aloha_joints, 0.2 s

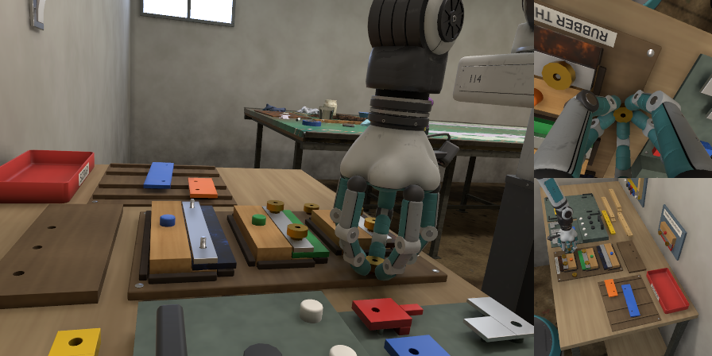R joints -25 38 123 0 19 -31, 444 176 16, 0 0 -100, 57 82 0, 21, tips 0 -19 147, 17 -6 146, 11 15 146, -10 15 146, -17 -6 146. Torso joints 782. Base. Camera 672 543 195, -24 -94 -23, -97 23 8
[-0.430, 0.657, 2.140, -0.006, 0.340, -0.533, 0.13, 0.000, -0.019, 0.147, 0.017, -0.006, 0.146, 0.011, 0.015, 0.146, -0.010, 0.015, 0.146, -0.017, -0.006, 0.146, 0.782, 0.000, 0.000, 0.000]

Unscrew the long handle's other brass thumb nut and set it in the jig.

[-0.429, 0.656, 2.141, -0.005, 0.339, -0.535, 0.13, 0.000, -0.019, 0.146, 0.018, -0.006, 0.146, 0.012, 0.015, 0.146, -0.010, 0.014, 0.145, -0.018, -0.006, 0.146, 0.782, 0.000, 0.000, 0.000]
